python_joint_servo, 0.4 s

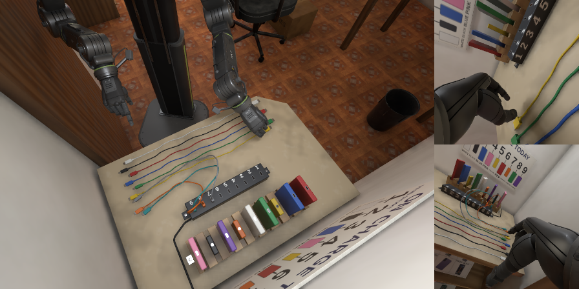R joints 7 10 -51 113 -8 -60 35, 408 81 142, 18 24 -96, 88 39 26, 60, tips 13 -11 103, 13 88 104, 5 36 63, -9 33 56, -18 33 50. L joints -15 15 17 102 -24 -62 28, 356 492 49, -18 41 -90, -79 -60 -12, 11, tips 12 -23 104, 12 -56 105, 6 -36 62, -8 -34 55, -18 -32 50. Torso joints 936. Base. Camera 763 405 759, -42 -6 -90, -16 99 1
right.servo_j([0.125, 0.169, -0.891, 1.967, -0.147, -1.055, 0.612])
right.gripper.move(0.060)
right.move_thumb(0.013, -0.011, 0.103)
right.move_index(0.013, 0.088, 0.104)
right.move_middle(0.005, 0.036, 0.063)
right.move_ring(-0.009, 0.033, 0.056)
right.move_little(-0.018, 0.033, 0.050)
left.servo_j([-0.265, 0.261, 0.290, 1.779, -0.425, -1.088, 0.494])
left.gripper.move(0.011)
left.move_thumb(0.012, -0.023, 0.104)
left.move_index(0.012, -0.056, 0.105)
left.move_middle(0.006, -0.036, 0.062)
left.move_ring(-0.008, -0.034, 0.055)
left.move_little(-0.018, -0.032, 0.050)
torso.move(0.936)
base.move(0.000, 0.000, 0.000)

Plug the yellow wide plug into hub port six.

right.move_thumb(0.013, -0.010, 0.103)
right.move_index(0.013, 0.089, 0.104)
right.move_middle(0.006, 0.037, 0.063)
right.move_ring(-0.009, 0.034, 0.056)
left.servo_j([-0.193, 0.284, 0.235, 1.605, -0.603, -1.221, 0.451])
left.move_thumb(0.012, -0.022, 0.104)
left.move_ring(-0.008, -0.034, 0.056)
left.move_little(-0.018, -0.033, 0.050)
